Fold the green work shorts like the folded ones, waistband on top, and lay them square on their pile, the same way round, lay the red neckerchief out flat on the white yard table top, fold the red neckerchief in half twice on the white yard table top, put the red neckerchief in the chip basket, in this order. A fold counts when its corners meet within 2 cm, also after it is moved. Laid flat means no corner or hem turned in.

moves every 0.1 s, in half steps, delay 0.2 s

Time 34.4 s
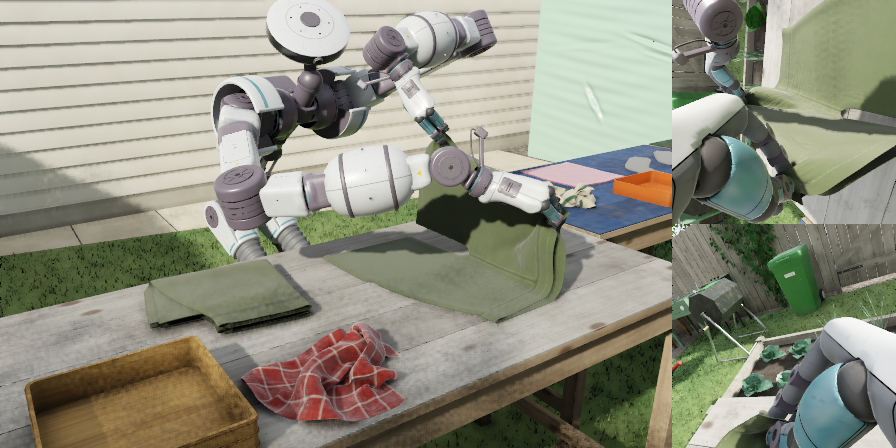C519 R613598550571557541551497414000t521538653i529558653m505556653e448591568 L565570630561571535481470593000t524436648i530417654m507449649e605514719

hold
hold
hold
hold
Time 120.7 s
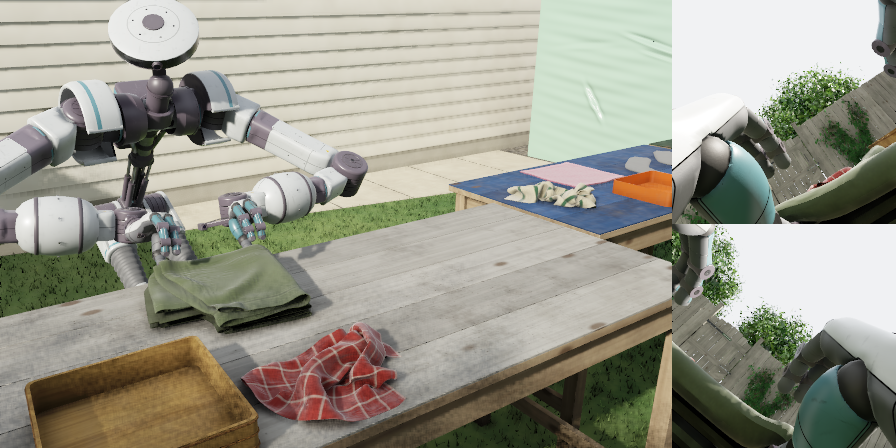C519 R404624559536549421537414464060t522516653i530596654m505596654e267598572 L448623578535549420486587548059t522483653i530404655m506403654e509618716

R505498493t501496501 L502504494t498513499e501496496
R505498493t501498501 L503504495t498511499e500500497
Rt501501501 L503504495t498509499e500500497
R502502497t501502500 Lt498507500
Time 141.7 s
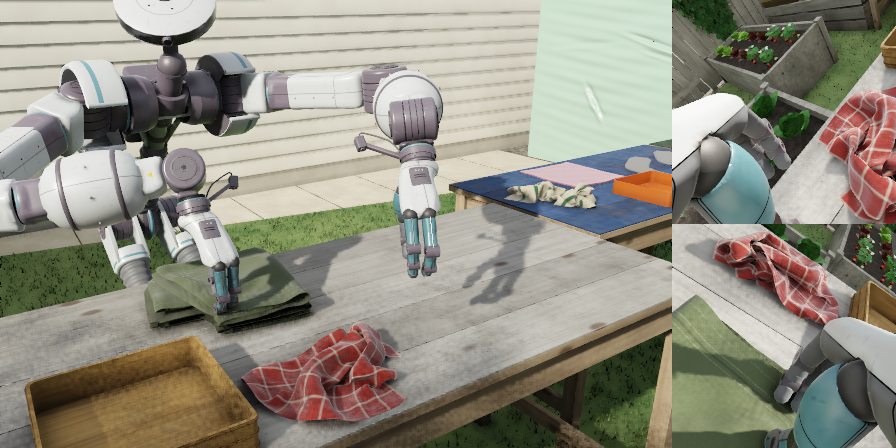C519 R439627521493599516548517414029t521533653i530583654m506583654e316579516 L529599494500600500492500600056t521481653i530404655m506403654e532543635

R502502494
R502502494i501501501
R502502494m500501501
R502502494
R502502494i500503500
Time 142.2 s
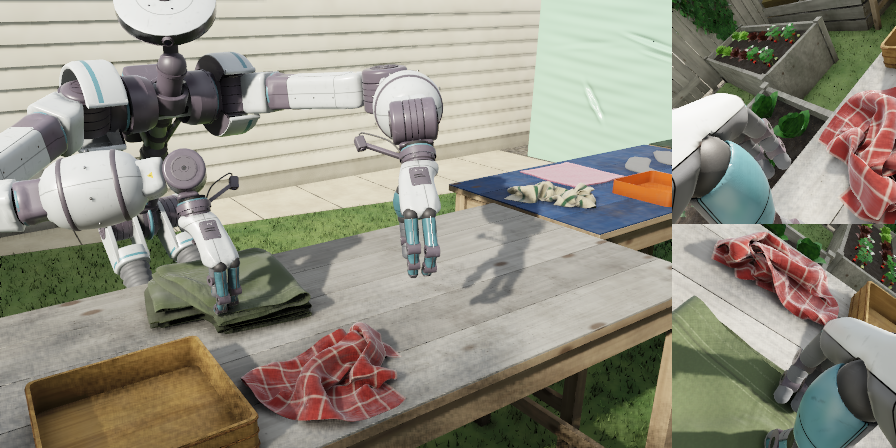C519 R439627520493598516548517414029t521533653i530582654m506583654e316579516 L529599494500600500492500600056t521481653i530404655m506403654e532543635

R502502494
R502502494
hold
hold
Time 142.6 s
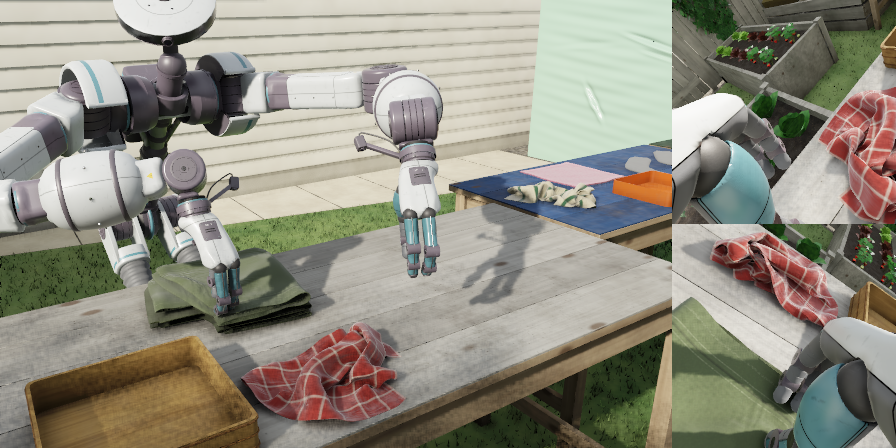C519 R440627519493598516548517414029t521533653i530582654m506583655e316579516 L529599494500600500492500600056t521481653i530404655m506403654e532543635

Ri500503501
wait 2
R501502496
R502502494
R503504492i499503500
R503504492
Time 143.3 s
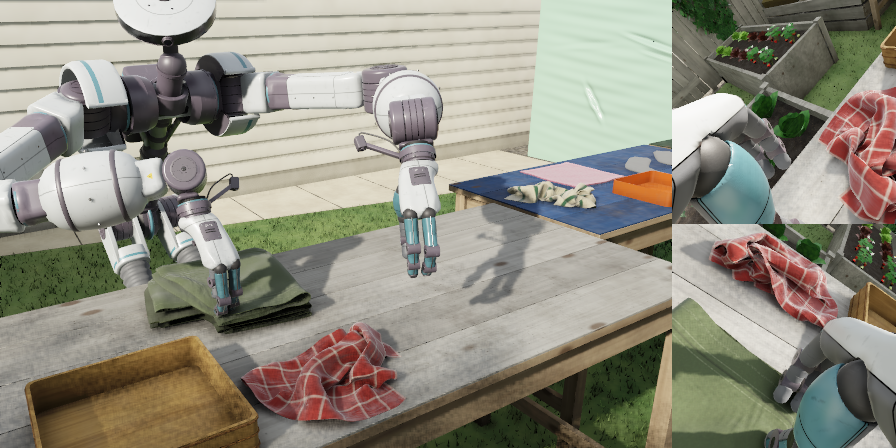C519 R440627519493599516548517414029t521533653i530583655m506583655e316579516 L529599494500600500492500600056t521481653i530404655m506403654e532543635

R501502491
R501502491i500504501
R501504491m500502500
R501504491
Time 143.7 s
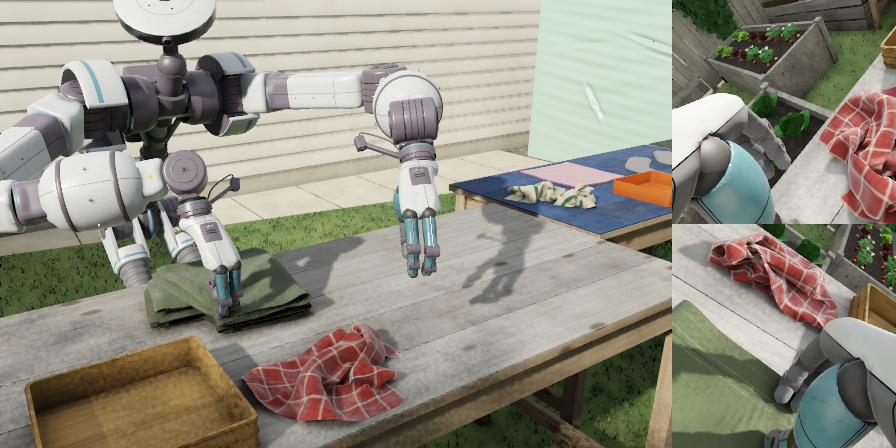C519 R440627517493599516548517414029t521533653i529583654m506583655e317579516 L529599494500600500492500600056t521481653i530404655m506403654e532543635

Rm500503500
hold
Ri501504501
Rm500502501
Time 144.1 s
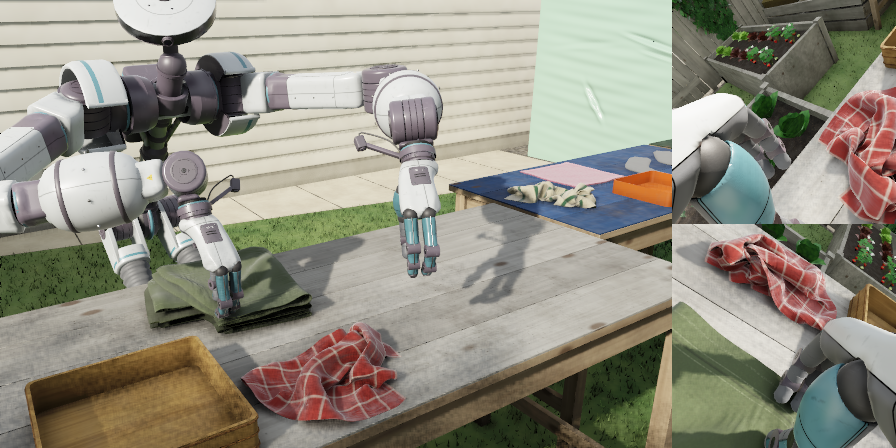C519 R441627516493599516548517414029t521533653i529583654m506584654e317579516 L529599494500600500492500600056t521481653i530404655m506403654e532543635

Ri501505501
hold
Ri500505501
R501496498t500497500i500508501m500504501
R501482498t500493500i500512501m500509501
R501468496500498500500t500490500i500516500m500513500
R497454493498492499500t501490500i499514499m500512500
R493446485495484497500i500504499m500505499
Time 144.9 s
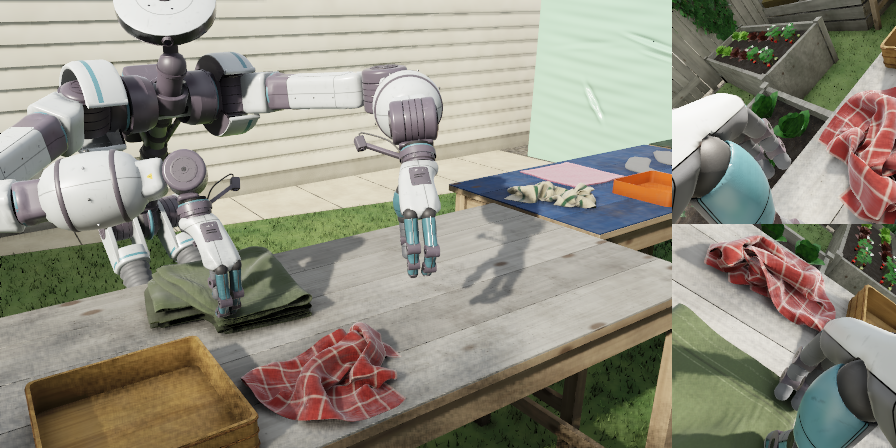C519 R441626516493599516548517414037t521531653i530589655m506587655e317579515 L529599494500600500492500600056t521481653i530404655m506403654e532543635

R489444470493480495500i500497500m500500499
R486448451492476494500t500498500m500498500
R484456440492476494500e457470506
R487462435493476493500
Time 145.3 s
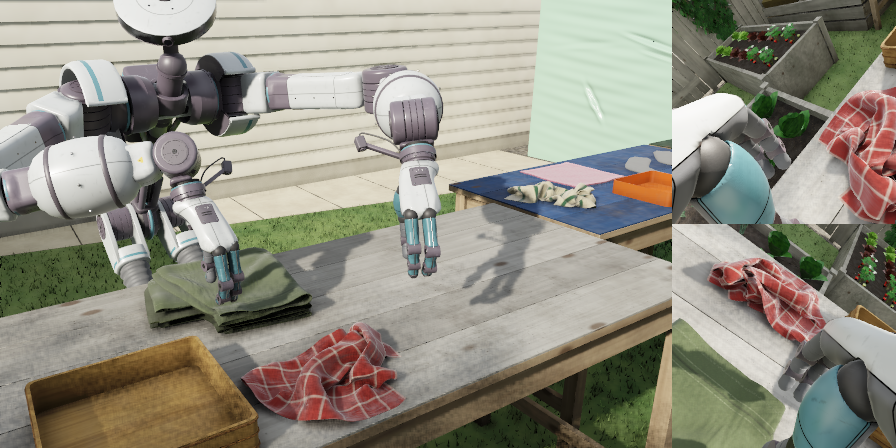C519 R440616513494599512556514418056t522521653i530599654m506597654e314574515 L529599494500600500492500600056t521481653i530404655m506403654e532543635

R493470431493480493500
R502478428492484494500
R510488426493488495500
R520490426495490497500
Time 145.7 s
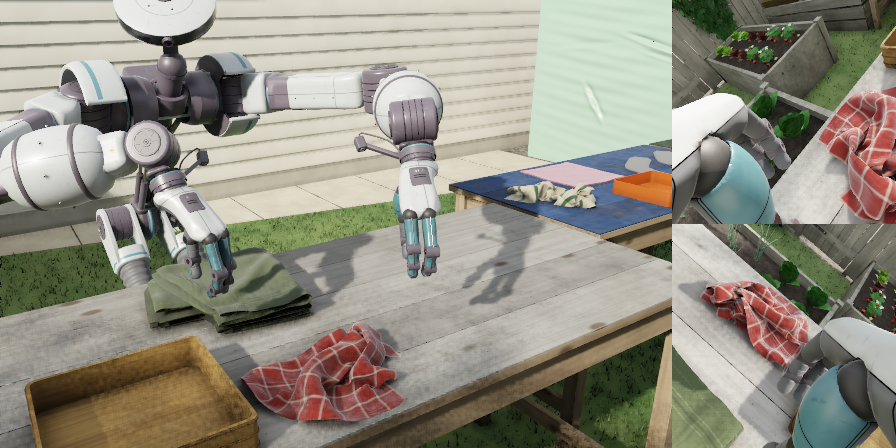C519 R437608500496600506569507428055t522520653i530596655m506596655e307570516 L529599494500600500492500600056t521481653i530404655m506403654e532543635

R525494427497492498500e523494492
R527494431497494498500
R527496438497496498500
R524498449497496498500
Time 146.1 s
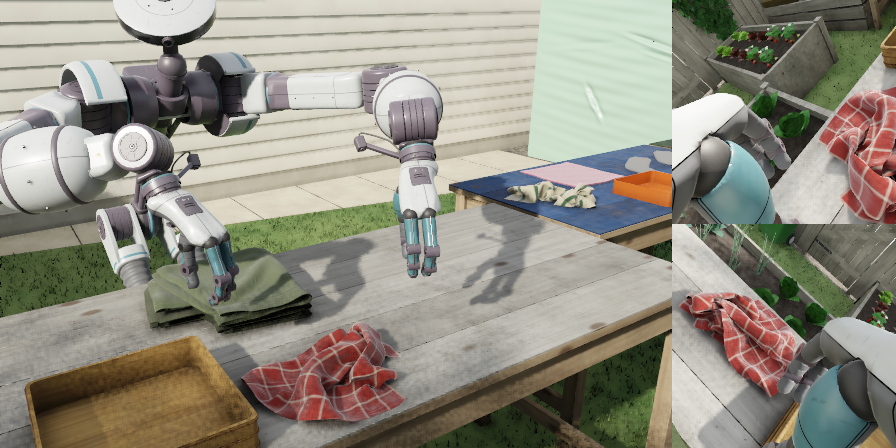C519 R441606485498600503574503433055t522520653i530596655m506596655e309569516 L529599494500600500492500600056t521481653i530404655m506403654e532543635

R518500461
R513500475497498498500
R506500487
hold
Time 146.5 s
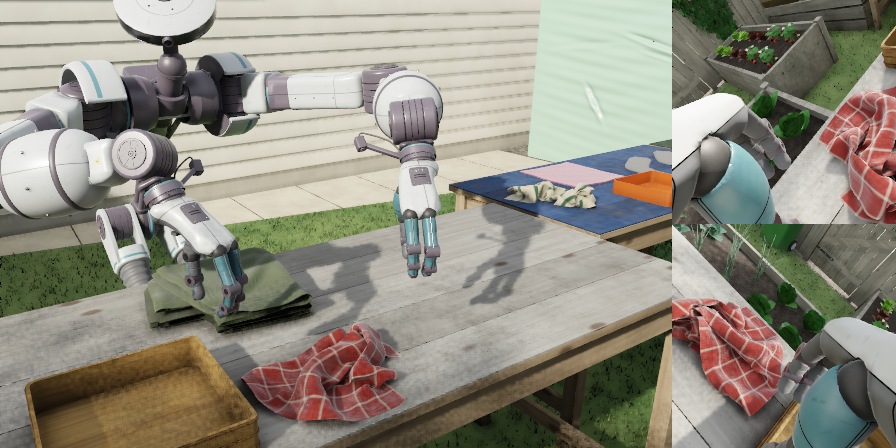C519 R445605474499600501576502435055t522520653i530596655m506596655e315569514 L529600494500600500492500600056t521481653i530404655m506403654e532543635

hold
hold
R493502503500494497500
R487502505500484493500
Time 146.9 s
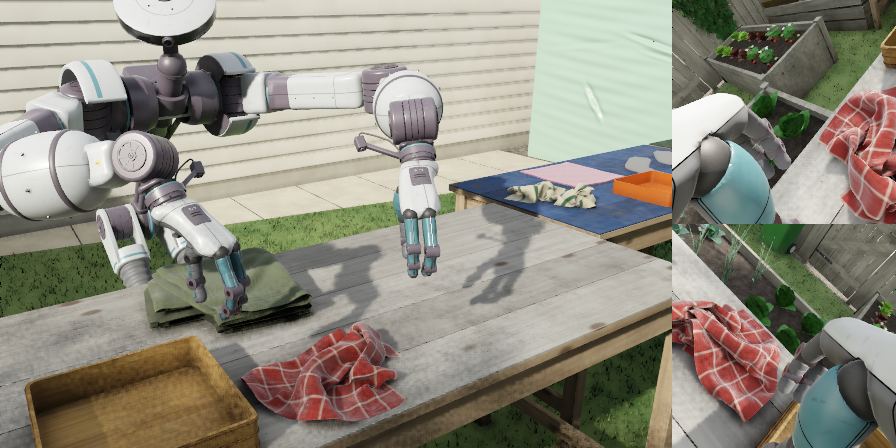C519 R446605473500600500577500436055t522520653i530596655m506596655e315570514 L529599494500600500492500600056t521481653i530404655m506403654e532543635

R474504509501476488500
R469502510502470487500
R465506512500468486500
R467504511500466486500
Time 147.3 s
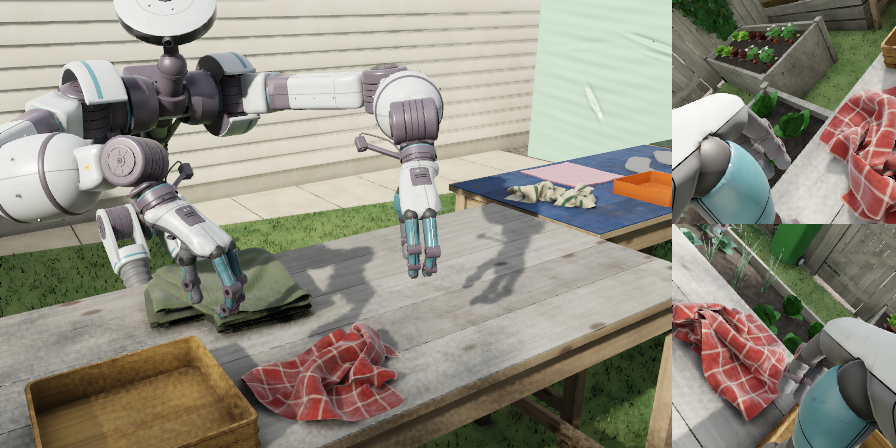C519 R444605473504600500582497443055t522520653i530596655m506596655e310570515 L529600494500600500492500600056t521481653i530404655m506403654e532543635

R467506511500466486500
R469504510502466484500
R467506508502468484500e457500519
R466506510503466485500
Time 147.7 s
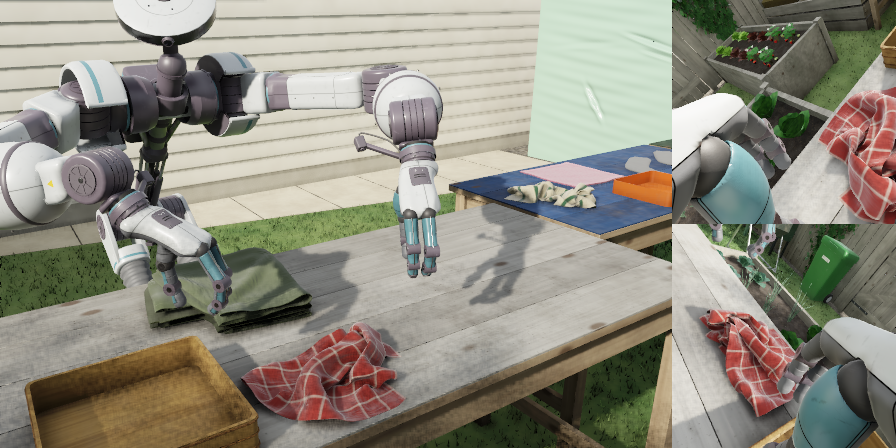C519 R438606476513599502592488463055t522520653i530596655m506596655e300572519 L529599494500600500492500600056t521481653i530404655m506403654e532543635

R467504508503466485500
R469506510503466485500
R467506508500468486500
R469506510500468486500
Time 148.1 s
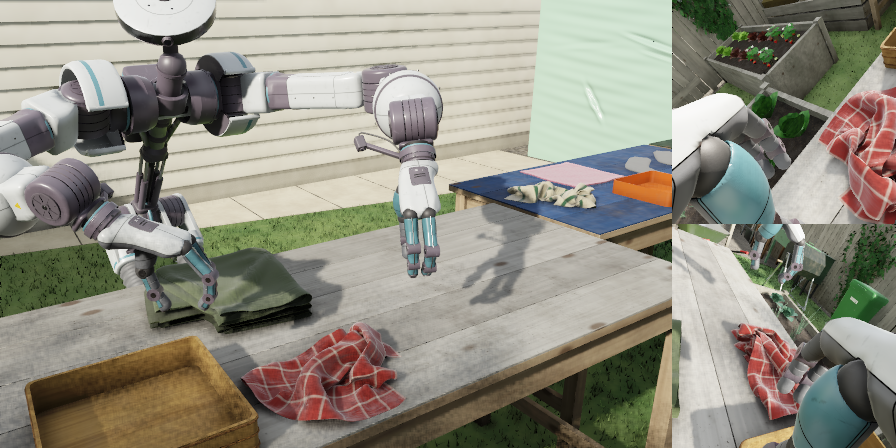C519 R432607478523597507597478485055t522520653i530596655m506596655e292572523 L529599494500600500492500600056t521481653i530404655m506403654e532543635

R469506510500466486500
R469506510503466485500
R469506510502466487500
R469506510502466487500
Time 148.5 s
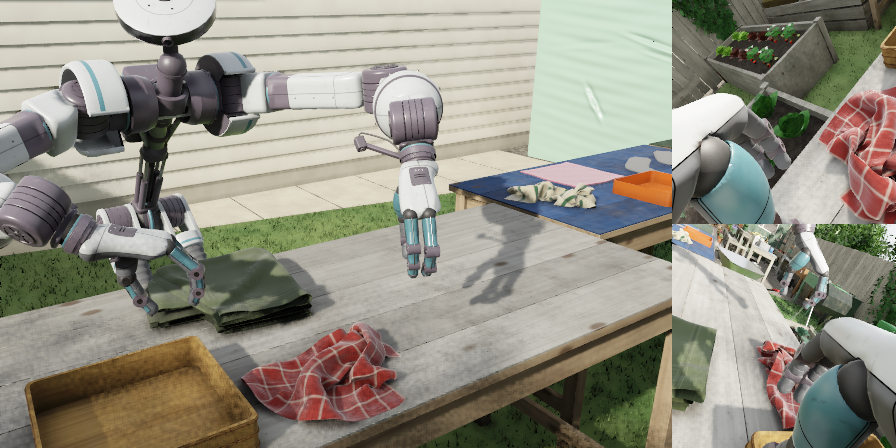C519 R426608480531594512594468507055t522520653i530596655m506596655e289576525 L529599494500600500492500600056t521481653i530404655m506403654e532543635

R470506511500466486500e511516498
R469506510502466487500e514516498
R470506508502466487500e518516496
R470506508502466487500
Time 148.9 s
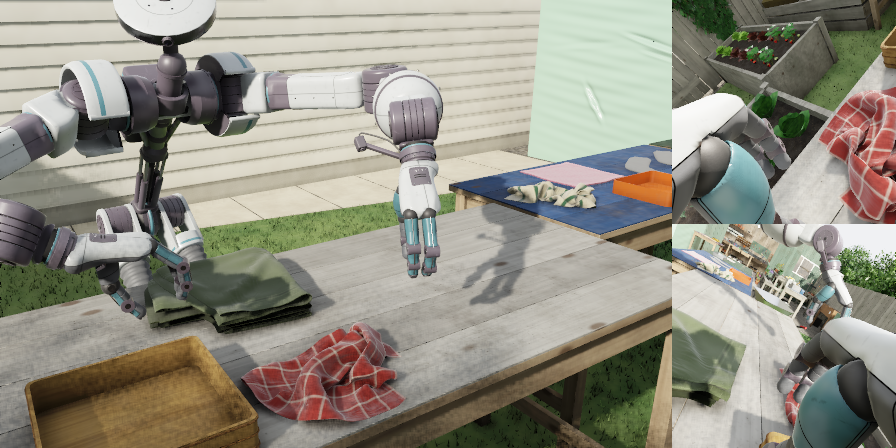C519 R419608482537591520586458528055t522520653i530596655m506596655e289580526 L529599494500600500492500600056t521481653i530404655m506403654e532543635

R474508509501468488500
R477506508501472491500
R483504507502478494500
R488502504501484496500
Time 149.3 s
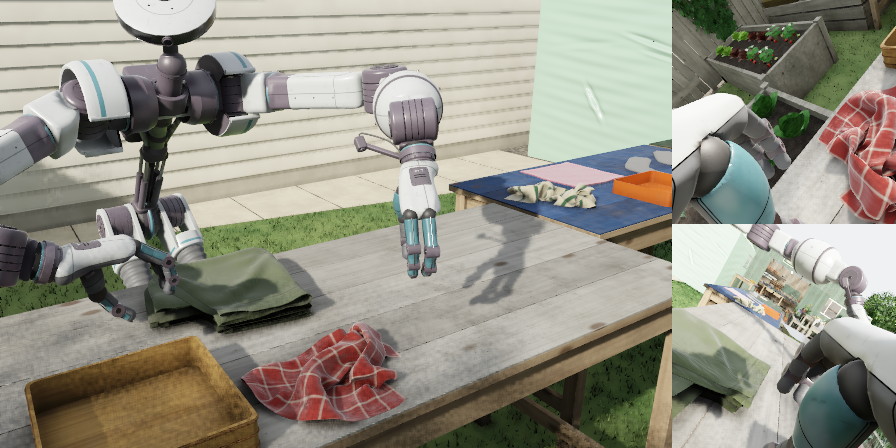C519 R414609484541587529573450547055t521520653i530596655m506596655e292583526 L529600494500600500492500600056t521481653i530404655m506403654e532543635

R495502504
hold
hold
hold
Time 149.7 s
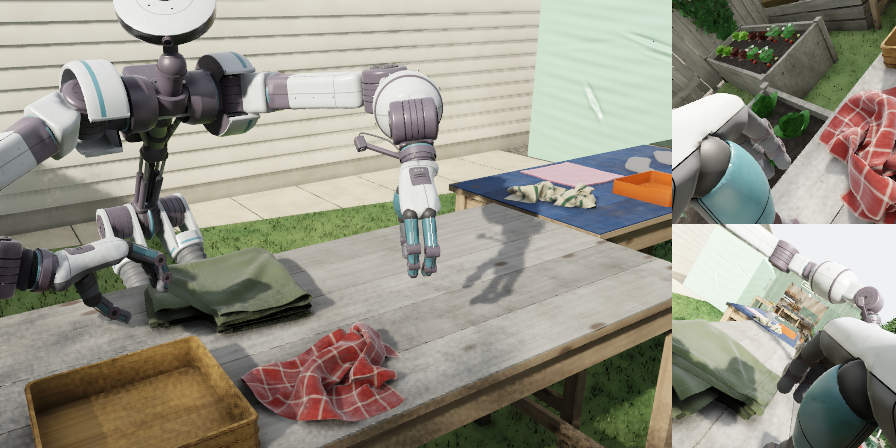C519 R411610486541585534565447554055t521520653i530596655m506596655e295585525 L529599494500600500492500600056t521481653i530404655m506403654e532543635

R494504501503500495500
R488508504507502493500
R480514508511502488500
R476518510513502485500
